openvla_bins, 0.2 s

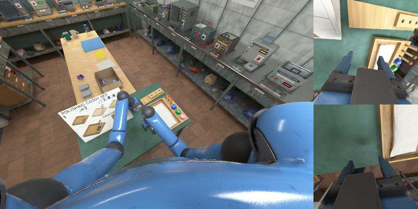R -49 166 776, 0 54 84, 85 -44 28, 75. L -149 31 865, 29 36 89, 80 -60 -2, 75. Base. Head -12 57. Camera 869, 0 -54 -84

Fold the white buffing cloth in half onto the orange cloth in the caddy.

done
